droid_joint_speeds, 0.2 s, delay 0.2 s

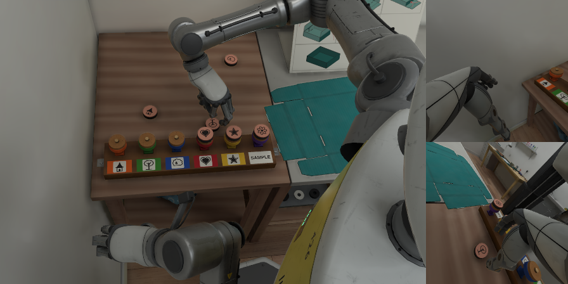R joints 39 66 -56 108 103 -95 -117, 437 -366 856, 0 1 -100, -95 30 0, 67, tips 12 9 134, 25 92 136, 7 92 136, -11 44 71. L joints 2 7 -56 134 -34 -105 80, 410 46 926, 19 -29 -94, -86 -51 -2, 104, tips 9 10 133, 25 -112 135, 6 -113 135, -11 -113 131. Torso joints 791. Base. Camera 202 209 1718, 19 -48 -86, -88 -47 7

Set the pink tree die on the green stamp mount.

[0.01, -0.10, -0.12, -0.05, -0.20, -0.07, -0.27, 0.36, 0.000, 0.000, 0.000, 0.000, 0.000, 0.000, 0.000, 0.000, 0.000, 0.000, 0.000, 0.000, 0.00, 0.00, -0.01, 0.00, -0.01, 0.00, 0.00, 0.00, 0.000, 0.000, 0.000, 0.000, 0.000, 0.000, 0.000, 0.000, 0.000, 0.000, 0.000, 0.000, 0.000, 0.000, 0.000, 0.00]
